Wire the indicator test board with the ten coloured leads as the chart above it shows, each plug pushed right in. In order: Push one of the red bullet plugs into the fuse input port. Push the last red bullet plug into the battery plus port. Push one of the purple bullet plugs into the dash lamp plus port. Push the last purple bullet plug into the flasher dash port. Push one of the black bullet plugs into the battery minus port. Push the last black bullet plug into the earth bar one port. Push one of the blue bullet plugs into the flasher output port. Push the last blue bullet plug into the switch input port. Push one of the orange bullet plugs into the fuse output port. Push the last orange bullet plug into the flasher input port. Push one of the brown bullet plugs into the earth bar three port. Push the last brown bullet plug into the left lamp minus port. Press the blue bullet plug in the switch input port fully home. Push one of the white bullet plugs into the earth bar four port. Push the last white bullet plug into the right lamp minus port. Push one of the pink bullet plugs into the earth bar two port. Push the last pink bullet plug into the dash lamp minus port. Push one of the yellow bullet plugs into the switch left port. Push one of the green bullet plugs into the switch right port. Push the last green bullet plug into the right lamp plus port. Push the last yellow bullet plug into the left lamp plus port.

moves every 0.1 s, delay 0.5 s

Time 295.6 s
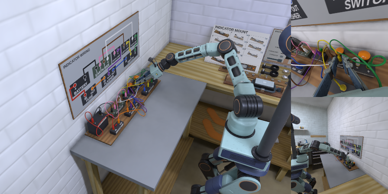C539 R487732579420560494493502600020e615654548

R522453495
R525457490499500501540
R531466483499500501540
R537476477500499500540
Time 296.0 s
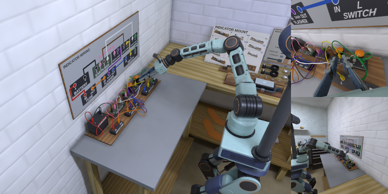C539 R498718580420560494494501600020e624646544

R540483473500499500536
R540487472
R536490474
R529493478
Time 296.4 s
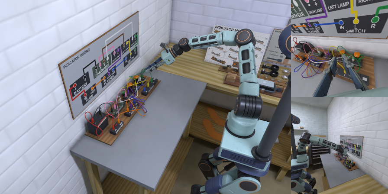C539 R510702574420560494494501600040e635633536

R520496485
R512497491
R505499496
hold
